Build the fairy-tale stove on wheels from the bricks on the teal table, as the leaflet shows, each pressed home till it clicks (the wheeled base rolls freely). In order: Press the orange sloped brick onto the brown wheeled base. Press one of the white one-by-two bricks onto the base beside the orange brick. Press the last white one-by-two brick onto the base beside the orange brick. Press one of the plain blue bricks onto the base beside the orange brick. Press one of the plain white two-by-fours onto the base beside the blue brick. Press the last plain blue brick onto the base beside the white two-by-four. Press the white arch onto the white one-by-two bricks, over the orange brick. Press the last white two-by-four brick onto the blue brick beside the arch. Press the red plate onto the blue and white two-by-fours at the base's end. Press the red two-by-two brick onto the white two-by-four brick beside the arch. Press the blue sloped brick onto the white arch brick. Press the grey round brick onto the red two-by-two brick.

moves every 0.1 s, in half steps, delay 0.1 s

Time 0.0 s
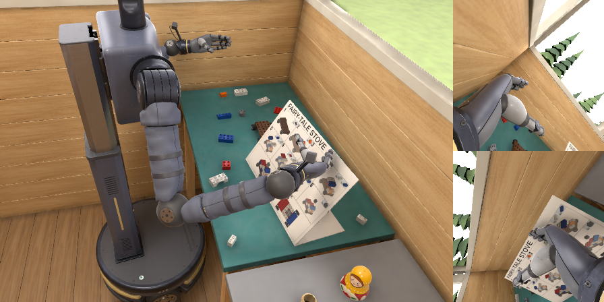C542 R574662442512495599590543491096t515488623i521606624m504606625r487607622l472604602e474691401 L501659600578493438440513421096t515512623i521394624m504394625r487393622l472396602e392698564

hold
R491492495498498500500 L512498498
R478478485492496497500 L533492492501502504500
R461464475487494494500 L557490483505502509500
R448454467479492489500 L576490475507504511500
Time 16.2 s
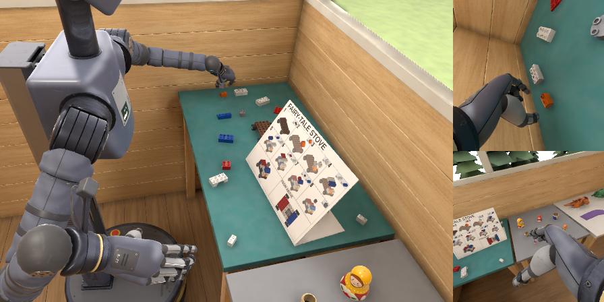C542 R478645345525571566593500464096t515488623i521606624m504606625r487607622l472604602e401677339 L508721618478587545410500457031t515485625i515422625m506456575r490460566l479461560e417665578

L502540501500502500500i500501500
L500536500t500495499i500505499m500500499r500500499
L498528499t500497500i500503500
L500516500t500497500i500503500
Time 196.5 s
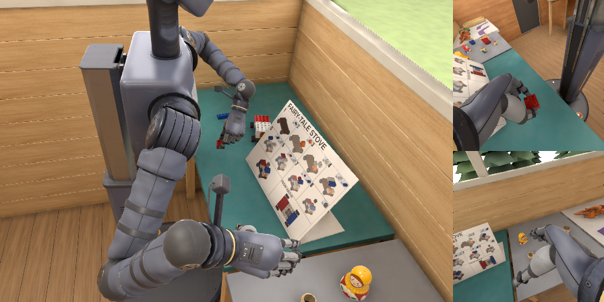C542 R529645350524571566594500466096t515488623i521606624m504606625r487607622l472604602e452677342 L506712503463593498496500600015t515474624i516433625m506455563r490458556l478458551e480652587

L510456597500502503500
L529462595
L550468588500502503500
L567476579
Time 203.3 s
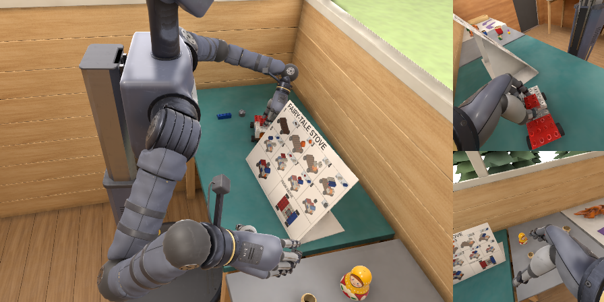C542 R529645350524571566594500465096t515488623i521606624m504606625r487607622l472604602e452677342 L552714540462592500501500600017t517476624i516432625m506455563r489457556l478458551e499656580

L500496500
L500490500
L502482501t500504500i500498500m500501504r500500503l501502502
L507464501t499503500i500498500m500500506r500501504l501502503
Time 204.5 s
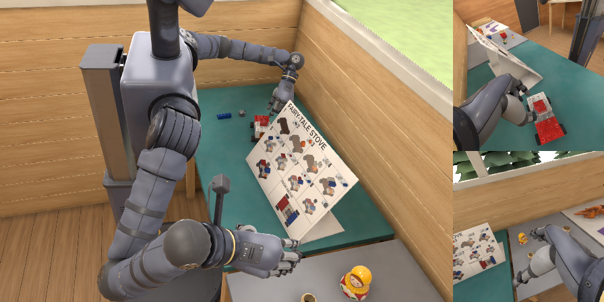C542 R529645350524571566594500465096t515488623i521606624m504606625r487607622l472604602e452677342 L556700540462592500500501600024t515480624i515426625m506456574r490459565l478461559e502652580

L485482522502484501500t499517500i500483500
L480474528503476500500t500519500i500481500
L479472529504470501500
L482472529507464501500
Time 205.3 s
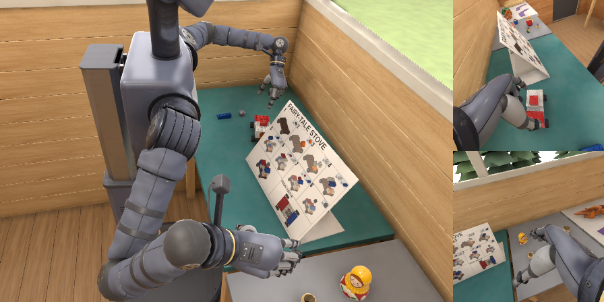C542 R529645350524571566594500466096t515488623i521606624m504606625r487607622l472604602e452677342 L550691549463592491461493592055t515501624i515406625m506456574r490460566l478461559e485642589

L491480518507462501500
L490482515508462503500
L492482514508464503500
L493482515506464502500
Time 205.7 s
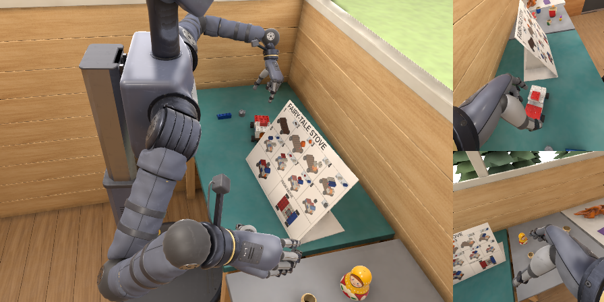C542 R529645350524571566594500465096t515488623i521606624m504606625r487607622l472604602e452677342 L547687553465593486435487575055t515501624i515406625m506456574r490460566l478461559e474633593

L493484515506462502500
L492484514505462504500
L493484512503464505500
L493484512503464505500
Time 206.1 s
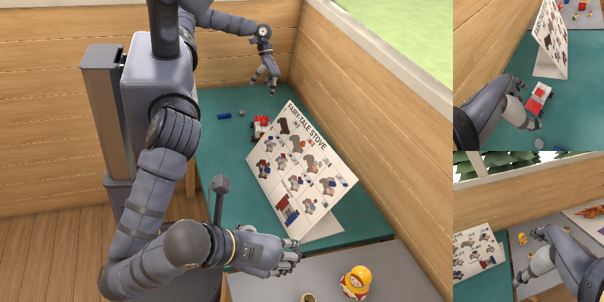C542 R529645350524571566594500466096t515488623i521606624m504606625r487607622l472604602e452677342 L546684555467592480419483556055t515501624i515406625m506456574r490460566l478461559e468626594

L493486515503462505500
L493486515503462505500
L492486514503464505500
L490486515502464504500
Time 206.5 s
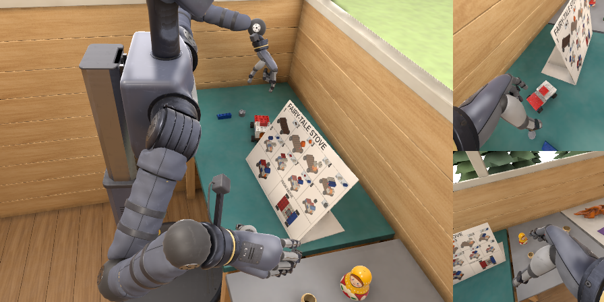C542 R529645350524571566594500465096t515488623i521606624m504606625r487607622l472604602e452677342 L545680558469592474408478532055t515501624i515406625m506456574r490460566l478461559e461619594

L489488517501462506500
L486492517501462506500e472472493
L486496517501462506500
L484498518499462504500
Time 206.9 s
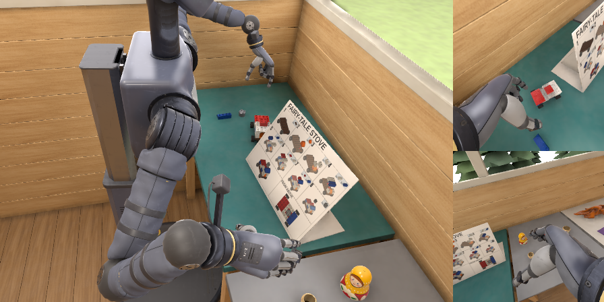C542 R529645350524571566594500465096t515488623i521606624m504606625r487607622l472604602e452677342 L542678561474591467403474505055t515501624i515406625m506456574r490460566l478461559e455612592

L483504515498464506500
L490502510499478502500
hold
L500500500500500500500
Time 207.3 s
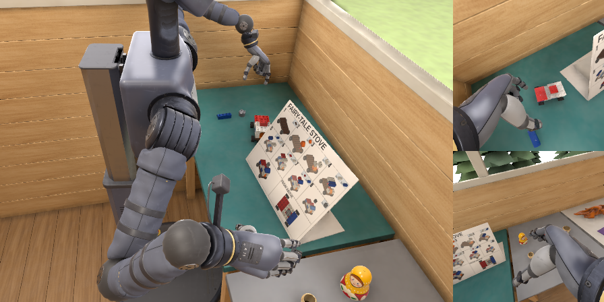C542 R529645350524571566594500465096t515488623i521606624m504606625r487607622l472604602e452677343 L540678563480590461405472485055t515501624i515406625m506456574r490460566l478461559e451606591

hold
L499502502499498502500
L491506505499484502500
L484512510498470503500
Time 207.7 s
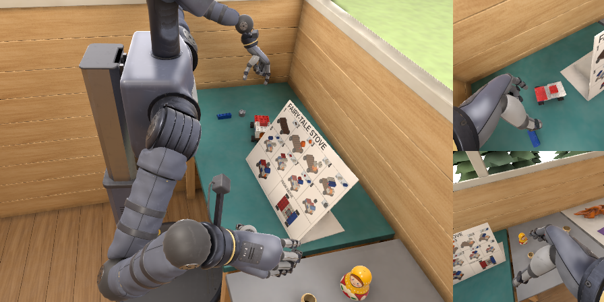C542 R529645350524571566594500465096t515488623i521606624m504606625r487607622l472604602e452677343 L540679564480589460406471484055t515501624i515406625m506456574r490460566l478461559e450606591

L479516514496464502500
L479518514496462502500
L477520513496462499500
L474524513496462499500
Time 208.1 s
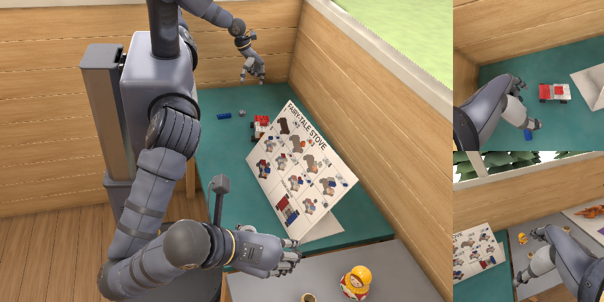C542 R529645350524571566594500465096t515488623i521606624m504606625r487607622l472604602e452677343 L536682566490588454414469460055t515501624i515406625m506456574r490460566l478461559e447600588

L472530516494462495500
L468538518493464492500
L458550520492472484500
L451558523493480477500
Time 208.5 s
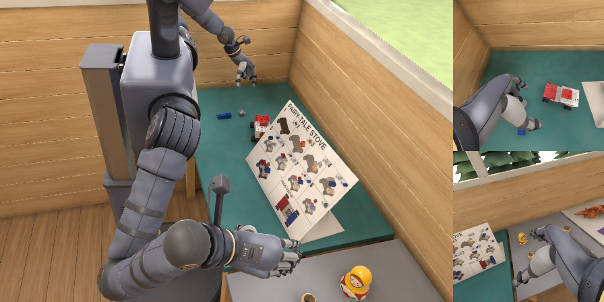C542 R529645349524571566594500465096t515488623i521606624m504606625r487607622l472604602e452677343 L530689569507586449426471440055t515501624i515406625m506456574r490460566l478461559e444594585

L455556518493496474500
L462550516494512475500
L468548518497522478500
L474544517497526478500
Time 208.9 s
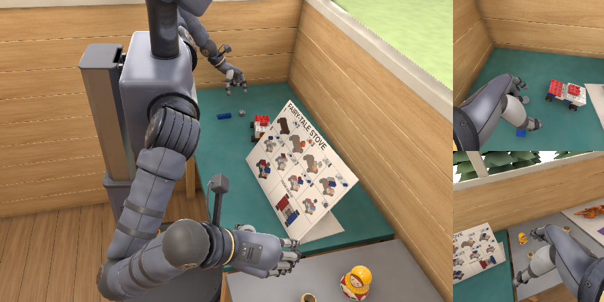C542 R529645350524571566594500466096t515488623i521606624m504606625r487607622l472604602e452677342 L521701573522580445421482442055t515501624i515406625m506456574r490460566l478461559e442595585

L473542514495528478500
L468544515493530479500
L466548517494528482500
L466548517494524485500
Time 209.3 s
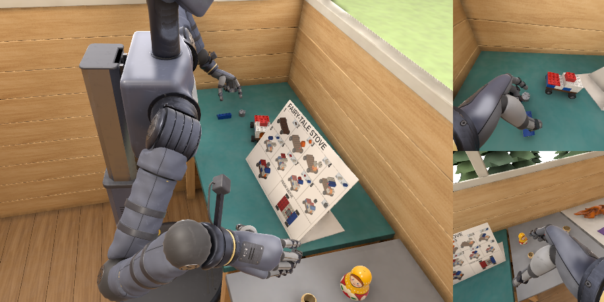C542 R529645350524571566594500465096t515488623i521606624m504606625r487607622l472604602e452677343 L515710576522575437409493460055t515501624i515406625m506456574r490460566l478461559e452600589

L470544515494516488500
L473540512496510492500
L481528508498506496500
L488518506
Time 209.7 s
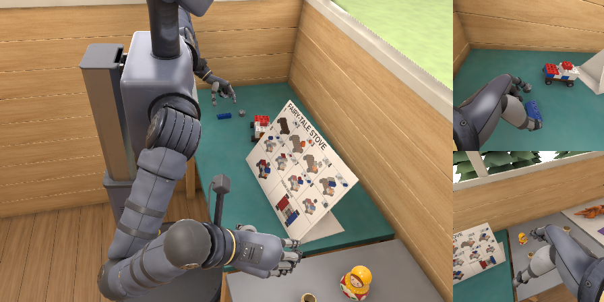C542 R529645350524571566594500466096t515488623i521606624m504606625r487607622l472604602e452677343 L509719579520571432404499471055t515501624i515406625m506456574r490460566l478461559e456612592

hold
hold
hold
L502512488501500498500
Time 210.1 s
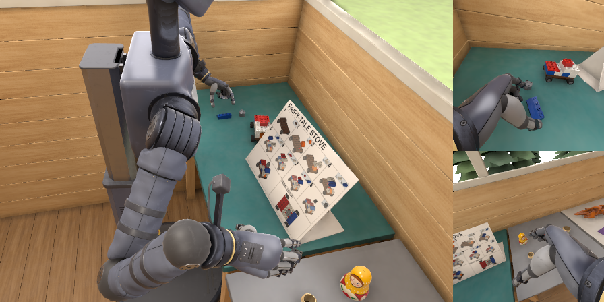C542 R529645350524571566594500466096t515488623i521606624m504606625r487607622l472604602e452677343 L508721579520571432404499471055t515501624i515406625m506456574r490460566l478461559e457614593

L504524475
L506536474
L504538482t500499500
L500536490t500494501i501505501
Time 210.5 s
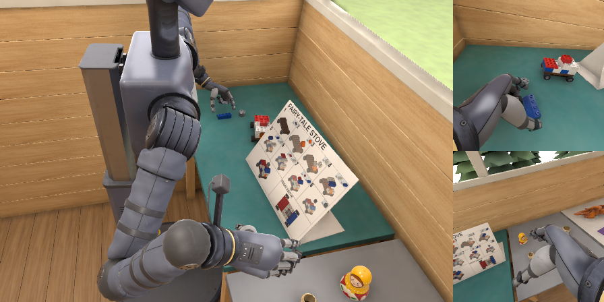C542 R529645350524571566594500465096t515488623i521606624m504606625r487607622l472604602e452677343 L509726575520571432404500471055t515501624i515406625m506456574r490460566l478461559e458618593

L500526497t500496500i500503500
L500516500t500497500
L500510500t500493500i500507500m500500498r500500498l501500499
Lt500499500i500501500m500500501r501500500l501500500
